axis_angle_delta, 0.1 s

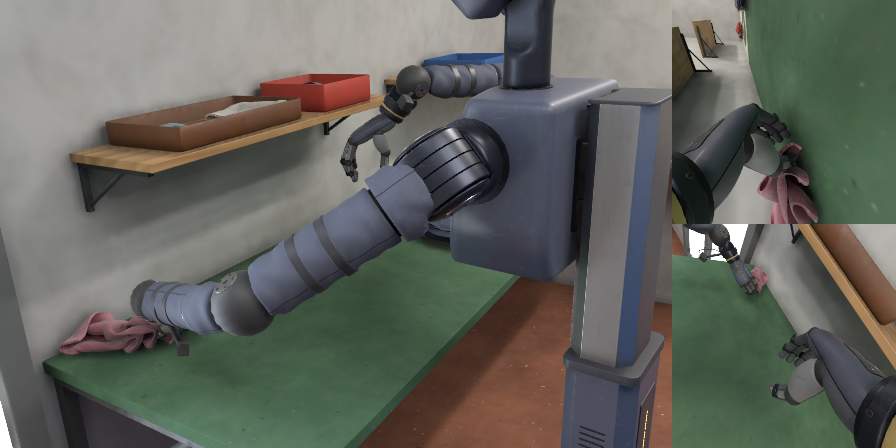R 471 -139 293, 0 -1 -100, 82 57 0, 41, tips 15 19 124, 22 75 125, 4 75 125, -13 76 122, -28 77 109. L 699 267 18, 71 -4 -71, 5 100 0, 25, tips 15 -27 124, 21 -66 125, 4 -67 125, -12 -68 122, -28 -69 109. Base. Camera -365 957 647, 62 -72 -32, -77 -63 -5

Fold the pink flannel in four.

right gripper: 4.2; thumb: 0.0 0.0 0.0; index: 0.0 0.0 0.0; ring: 0.0 0.0 0.0; little: 0.0 0.0 0.0
left position: 0.0 0.1 0.0; gripper: 1.6; thumb: 0.0 -0.4 0.0; index: 0.0 0.4 0.0; middle: 0.0 0.4 0.0; ring: 0.0 0.4 0.0; little: 0.0 0.6 0.0
base: 0.0 0.0 0.0
